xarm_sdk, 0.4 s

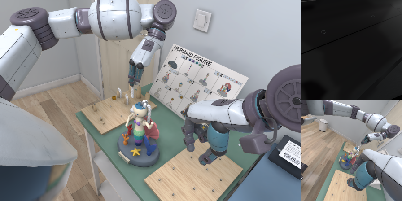R 518 -58 272, 0 -2 -100, 19 98 -2, 8, tips 21 38 153, 23 78 155, 9 54 92. L 623 307 239, -10 18 -98, 84 54 2, 0, tips 22 -45 153, 25 -70 155, 9 -56 78. Camera 239 -167 609, 57 56 -60, 74 -67 8
right.set_servo_cartesian([517.6, -58.4, 271.9, -178.8, 0.0, 168.9])
right.set_gripper_position(54)
right.move_thumb(21.3, 38.4, 153.0)
right.move_index(23.3, 78.4, 155.1)
right.move_middle(8.9, 54.3, 92.4)
left.set_servo_cartesian([623.4, 307.2, 238.8, 178.9, -12.0, 123.1])
left.set_gripper_position(0)
left.move_thumb(21.7, -44.9, 152.8)
left.move_index(25.0, -70.0, 154.9)
left.move_middle(8.8, -55.6, 78.4)

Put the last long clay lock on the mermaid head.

right.set_servo_cartesian([517.6, -58.4, 271.9, -178.9, 0.1, 168.9])
right.set_gripper_position(55)
right.move_thumb(21.3, 38.3, 153.0)
right.move_index(23.2, 78.5, 155.1)
right.move_middle(8.9, 54.3, 92.5)
left.set_servo_cartesian([596.0, 258.7, 246.4, 178.9, -12.7, 93.4])
left.move_thumb(22.4, -54.3, 150.0)
left.move_index(26.3, -60.2, 151.7)
left.move_middle(8.8, -55.6, 78.3)
